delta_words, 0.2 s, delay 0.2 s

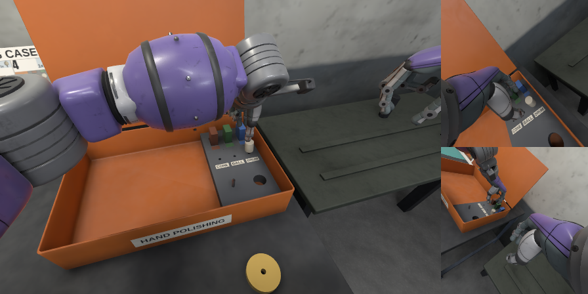R 329 209 309, 0 100 0, -65 0 76, 31, tips 15 24 125, 23 70 126, 6 69 125, -10 40 66. L 61 317 394, 3 100 0, 13 0 -99, 42, tips 15 -19 124, 24 -75 126, 6 -75 125, -10 -41 66. Base. Head -12 44. Camera 451, 0 69 72, 100 0 0

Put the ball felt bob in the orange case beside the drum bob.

R left 1 tipaway 0 close 1t500500500i500500500m500500500r500500500 L left 62 up 30 near 36 cw 9 tipleft 1 close 1t500500500i500500500m500500500r500500500 B500500500 E500500
